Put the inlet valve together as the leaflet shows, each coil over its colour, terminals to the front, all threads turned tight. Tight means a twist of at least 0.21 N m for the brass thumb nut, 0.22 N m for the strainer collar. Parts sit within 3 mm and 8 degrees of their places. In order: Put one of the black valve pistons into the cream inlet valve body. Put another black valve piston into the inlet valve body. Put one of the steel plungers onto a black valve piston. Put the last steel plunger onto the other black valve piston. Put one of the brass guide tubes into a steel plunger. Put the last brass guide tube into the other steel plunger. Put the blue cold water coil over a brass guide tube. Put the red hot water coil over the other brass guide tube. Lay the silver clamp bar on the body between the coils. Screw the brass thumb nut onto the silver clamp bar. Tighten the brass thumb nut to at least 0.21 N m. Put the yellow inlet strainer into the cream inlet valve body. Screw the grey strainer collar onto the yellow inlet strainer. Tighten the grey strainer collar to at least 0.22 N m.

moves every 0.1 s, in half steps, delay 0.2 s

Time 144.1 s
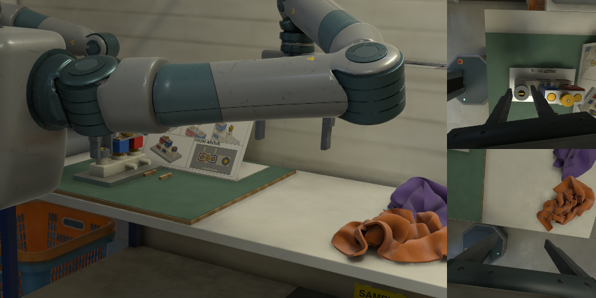C513 R536571574500600500586500449128e553530495 L427604669500600500514500599050e346520689

L496498500500360500500
L496498500500360500500
L498498499500360500500
L498498499500360500500e505482496
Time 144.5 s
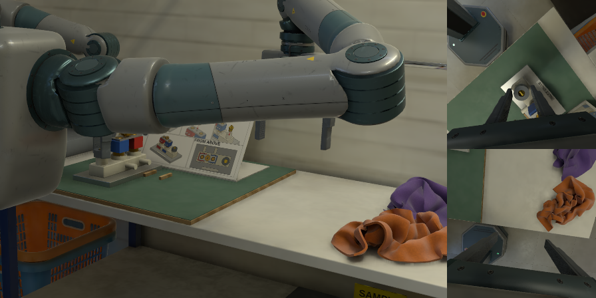C513 R536571574500600500586500449128e553530495 L427604669500600500436500577050e347517688

L498498499500360500500
L497498501500360500500
L498498499500360500500
L498500499500360500500e508478493
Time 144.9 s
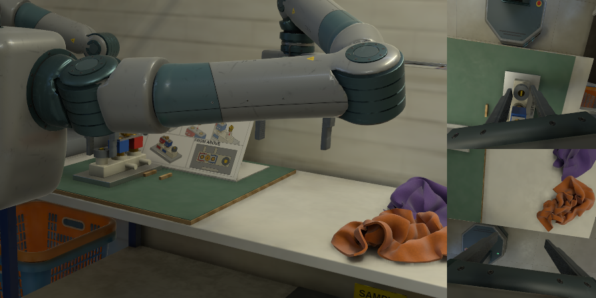C513 R536571574500600500586500449128e553530495 L427604669500600500400500493050e347514687

L497500498500360500500
L498498499500374500460
L498498499500416500460
L497498501500460500460
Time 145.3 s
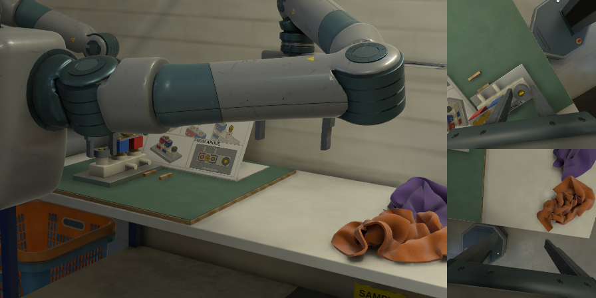C513 R536571574500600500586500449128e553530495 L427604669500600500436500423039e348510686

L496498500500490500490
L496498500500500500490
L496498500500500500490
hold
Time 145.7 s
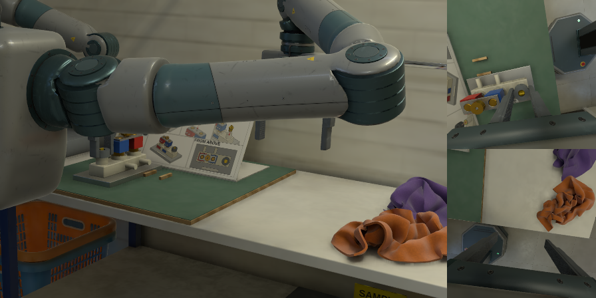C513 R536571574500600500586500449128e553530495 L427604669500600500444500417039e348509686

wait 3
L496500500500548500500
L496500500502594501500e500512504
L496500500502630501500
L496500500500640500500
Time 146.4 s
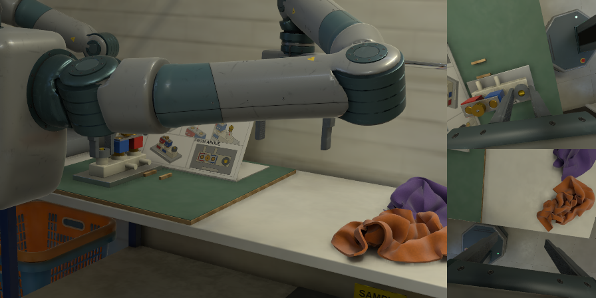C513 R536571574500600500586500449128e553530495 L427604669500600500427500432039e348511686

L496500500500642500500
L496500500500642500500e499522506
L496500500500642500500
L496500500500642500500
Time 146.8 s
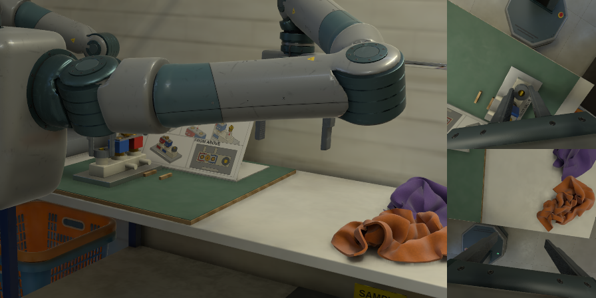C513 R536571574500600500586500449128e553530495 L427604669500600500400500509039e347514688

L496500500500642500500e500518504
L497500498500642500500
L497500498500642500500
L497500498500642500500
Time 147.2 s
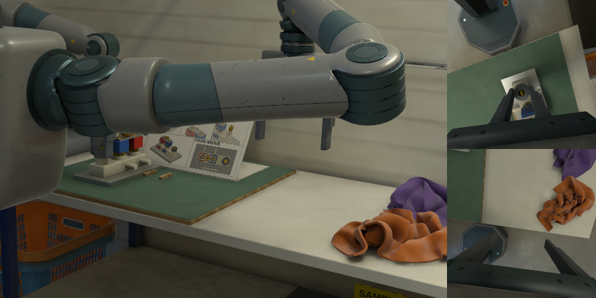C513 R536571574500600500586500449128e553530495 L427604669500600500441500581039e347517688

L497500498500642500500e500518504
L496500500500640500500
L496500500500640500500
L497500498500640500500e498516503
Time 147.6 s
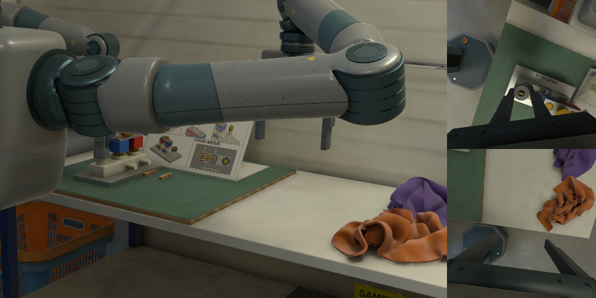C513 R536571574500600500586500449128e553530495 L427604669500600500532500595039e346520689

L497500498500640500500
L497500498500640500500
L497500498500640500500e501514503
L497500498500642500500
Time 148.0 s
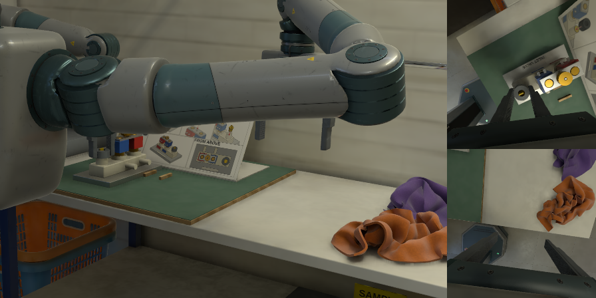C513 R536571574500600500586500449128e553530495 L427605669500600500592500539039e346523690

L497500498500642500500
L497500498500640500500e501516503
L497500498500640500500
L497500498500640500500e502508501
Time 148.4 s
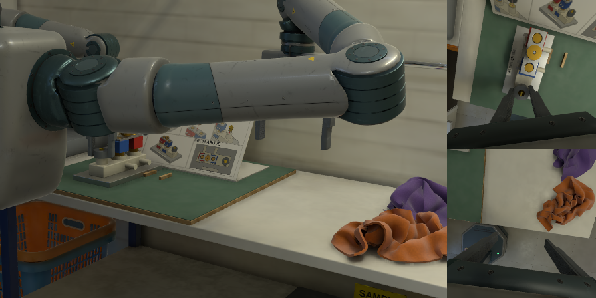C513 R536571574500600500586500449128e553530495 L427605669500600500590500457039e346526690

L497500498500640500500
L497500498500640500500
L497500498500640500500
L497500498500608500500e502508501
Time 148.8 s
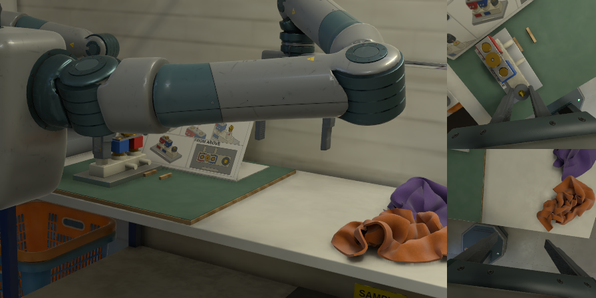C513 R536571574500600500586500449128e553530495 L427605669500600500538500407039e345527690

L497500498500562500500
hold
hold
hold
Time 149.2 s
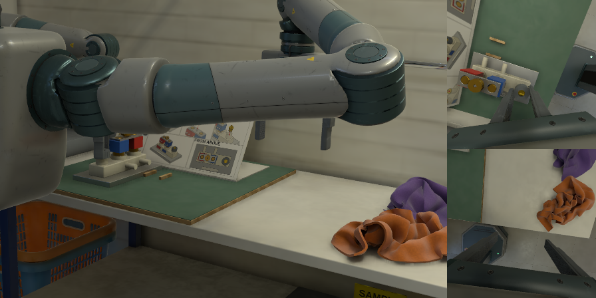C513 R536571574500600500586500449128e553530495 L427605669500600500491500400039e345528690

L497500498500498500511
hold
hold
L497498501500500500500
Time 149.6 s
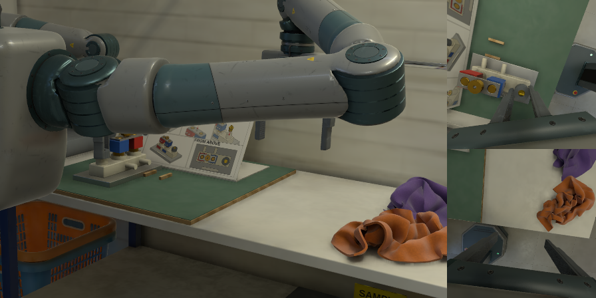C513 R536571574500600500586500449128e553530495 L427605668500600500491500400050e345528690

L497498501500498500500
L498498499500466500500
L498498499500420500500
L498498499500382500500
L498498499500366500500e503490499
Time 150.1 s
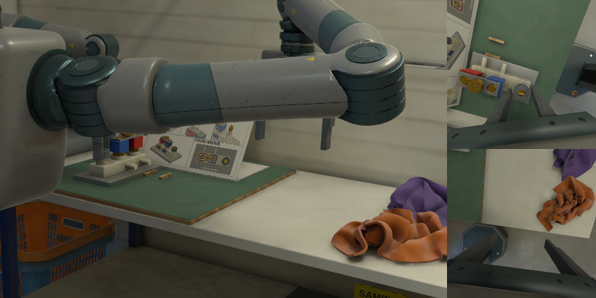C513 R536571574500600500586500449128e553530495 L427605669500600500509500400050e345528690

L498498499500362500500
L498498499500360500500
L498498499500360500500e501488498
L497500501500360500500
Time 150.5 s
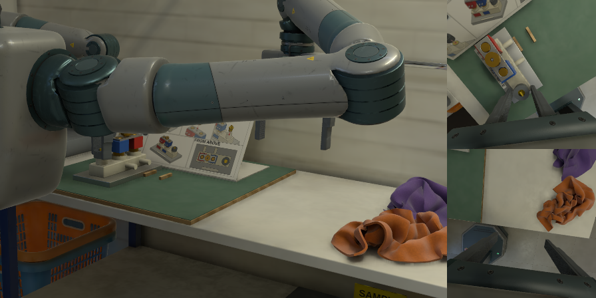C513 R536571574500600500586500449128e553530495 L427605668500600500579500439050e346526690

L497498501500360500500
L498498499501360498500e501486498
L498498499501360498500
L498498499500360500500
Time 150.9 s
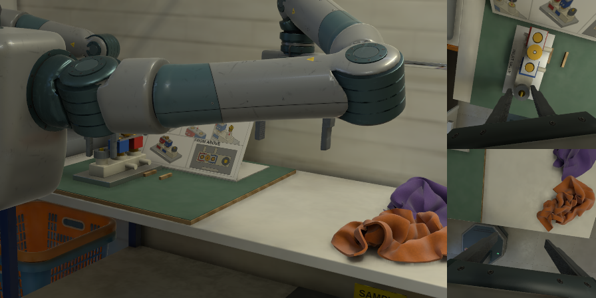C513 R536571574500600500586500449128e553530495 L427605669500600500598500518050e346524690

L498500499498360499500e504490497
L498498499500360500500
L498498499501360498500
L497498498500360500500e502484497
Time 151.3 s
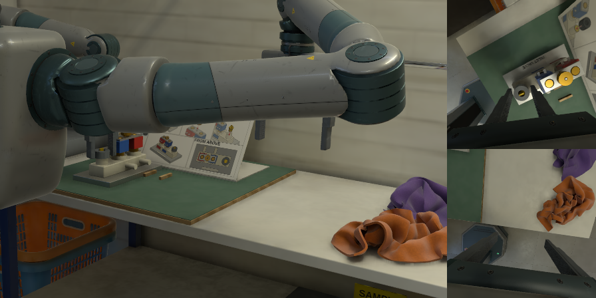C513 R536571574500600500586500449128e553530495 L427605669500600500551500586050e346522689

L498498499500360500500
L498498499500360500500
L497498501500360500500e505484496
L496498500501358498500
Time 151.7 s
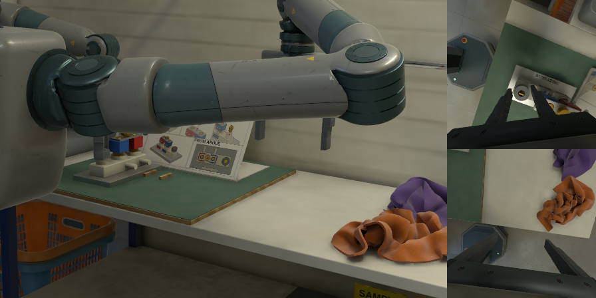C513 R536571574500600500586500449128e553530495 L427605669500600500480500598050e347519689

L497498498500358500500
L498498499500360500500e507480495
L498500499500360500500
L497500501500360500500
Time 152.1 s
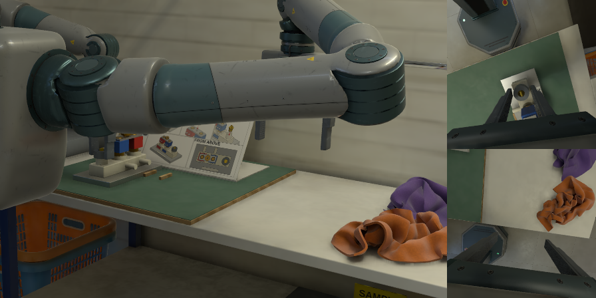C513 R536571574500600500586500449128e553530495 L427605668500600500413500550050e347516688

L498498499500360500500
L498498499500360500500e510482494
L498498499500360500500
L498498499500382500460
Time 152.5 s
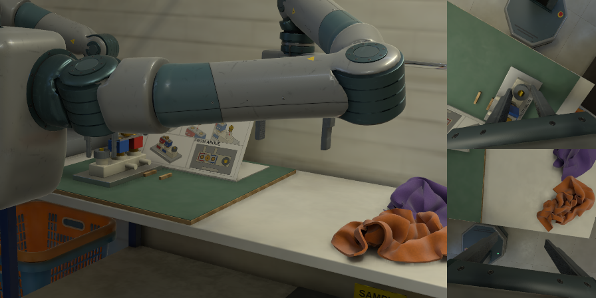C513 R536571574500600500586500449128e553530495 L427605669500600500405500468050e348513687

L498498499500426500460
L498498499500468500460
L497500498500490500490
L497500498500498500490
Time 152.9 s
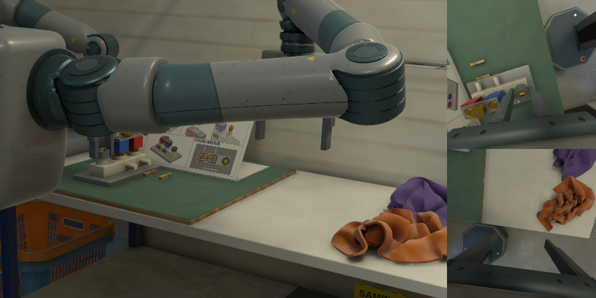C513 R536571574500600500586500449128e553530495 L427605669500600500443500418039e348510686

L497500498500500500490
hold
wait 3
L497500498500548500500
L497500498500594500500e500514504
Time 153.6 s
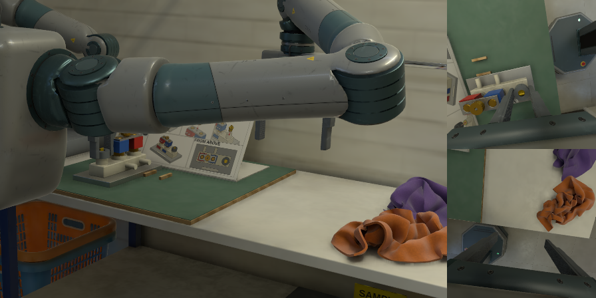C513 R536571574500600500586500449128e553530495 L427605669500600500443500418039e348510686

L497500498500630500500
L497500498500640500500
L497500498500642500500e499522506
L497500498500642500500
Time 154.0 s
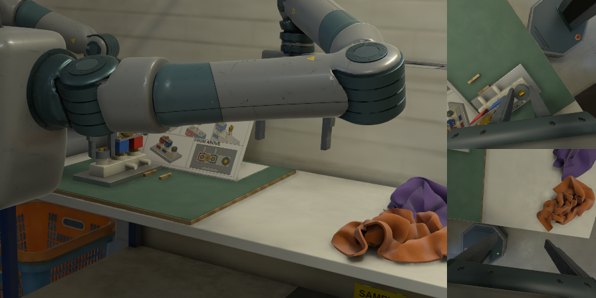C513 R536571574500600500586500449128e553530495 L427605669500600500405500467039e348513687

L497500498500642500500
L497500498500642500500e500520504
L497500498500642500500
L497500498500642500500
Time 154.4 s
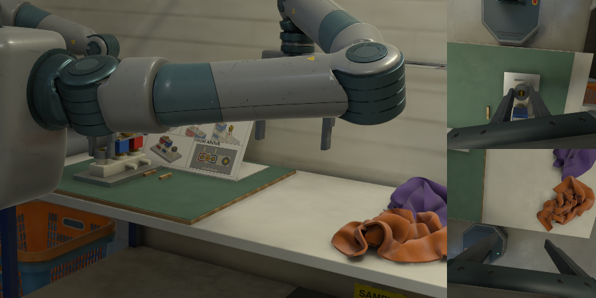C513 R536571574500600500586500449128e553530495 L427605669500600500413500549039e347517688

L497500498500642500500e500518504
L497500498500642500500
L497500498500642500500
L496500500500642500500e498516503
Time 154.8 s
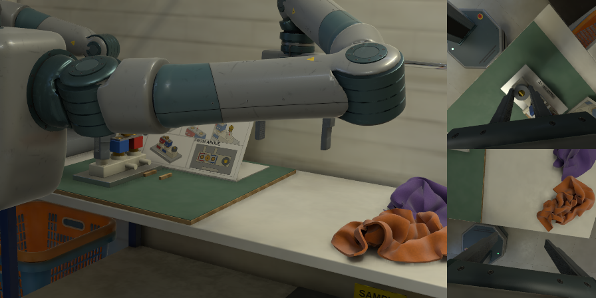C513 R536571574500600500586500449128e553530495 L427605669500600500490500599039e347519689

L496500500500642500500
L496500500500642500500
L496500500500642500500e498516503
L496500500500642500500
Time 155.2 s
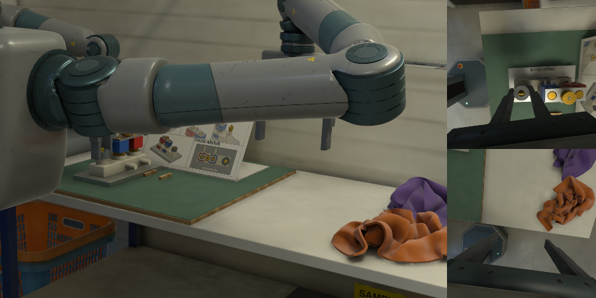C513 R536571574500600500586500449128e553530495 L427605669500600500568500573039e346522689

L496500500500642500500
L496500500500640500500e501514503
L496500500500640500500
L498500499500640500500
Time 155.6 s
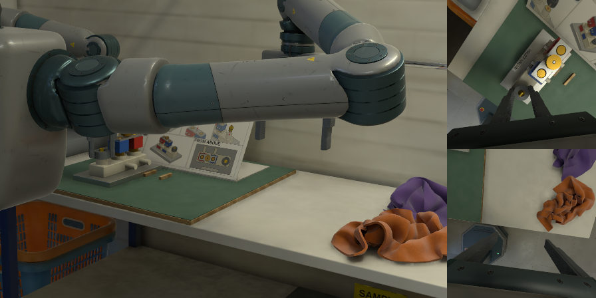C513 R536571574500600500586500449128e553530495 L427605669500600500600500508039e346525690

L498500499500642500500e501514503
L498500499500642500500
L496500500500642500500
L496500500500640500500e499514502
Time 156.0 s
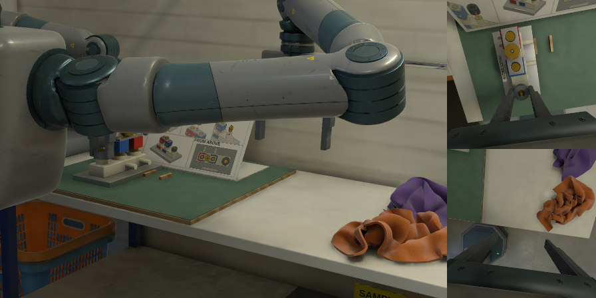C513 R536571574500600500586500449128e553530495 L427605669500600500572500431039e346527690

L496502500500638500500
L497500498500606500500
L498500499500562500500
hold
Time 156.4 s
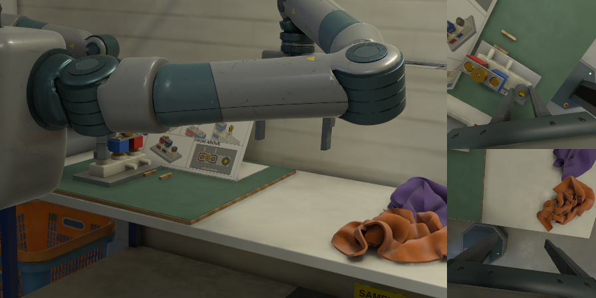C513 R536571574500600500586500449128e553530495 L427605669500600500500500400039e345529691

hold
hold
L497500498500500500511
hold
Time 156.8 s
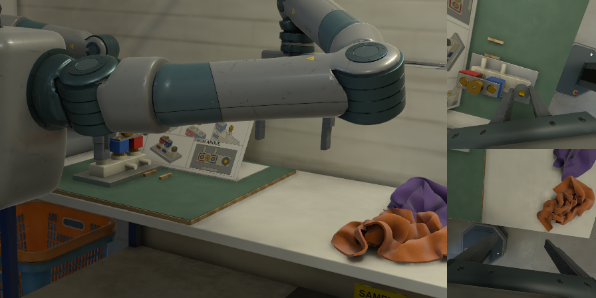C513 R536571574500600500586500449128e553530495 L427605669500600500490500400039e345529691

hold
hold
L497498501500498500500
L497498501500466500500e503494499
L497498501500420500500
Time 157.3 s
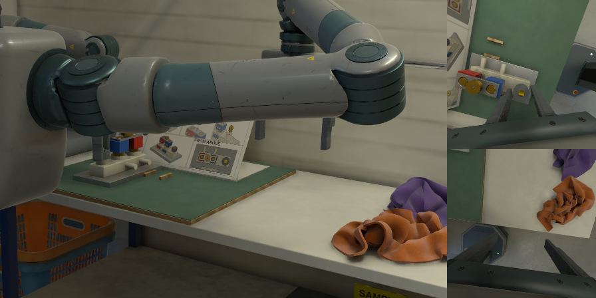C513 R536571574500600500586500449128e553530495 L427606668500600500490500400050e345529691

L498498499500382500500e504484497
L498498499500364500500
L498498499500360500500
L498498499500358500500
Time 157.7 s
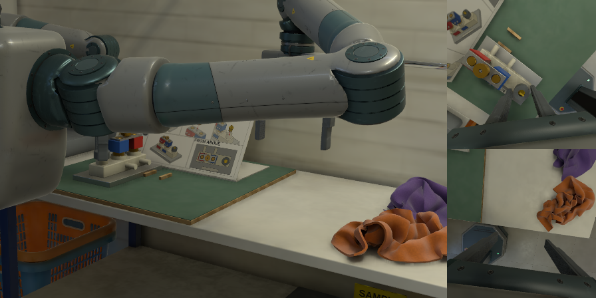C513 R536571574500600500586500449128e553530495 L427605669500600500556500417050e346527690

L498500499500358500500e503490499
L498498499500360500500
L498498499501360498500
L498498499501360498500e501488498
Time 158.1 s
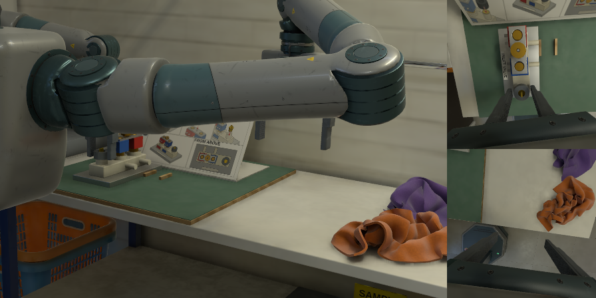C513 R536571574500600500586500449128e553530495 L427606669499600500597501477050e346525690

L497498501501358498500
L497498501500358500500
L498498499498358499500e504490497
L498498499500360500500
